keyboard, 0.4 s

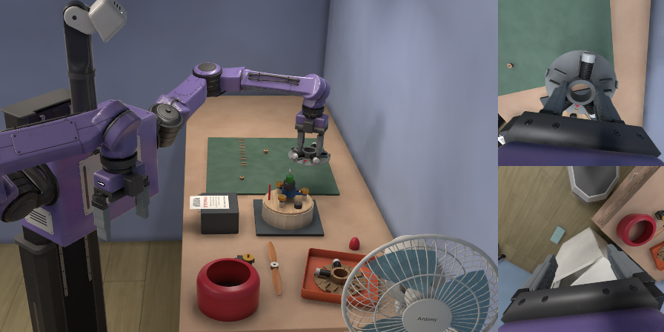R -230 665 1044, 0 100 0, 57 0 82, 94. L 220 850 1790, 0 100 1, 93 0 -36, 50. Base. Camera 1803, 1 45 89, 100 -3 0

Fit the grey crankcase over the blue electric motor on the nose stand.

L> a33 r41 s81 e29 x6
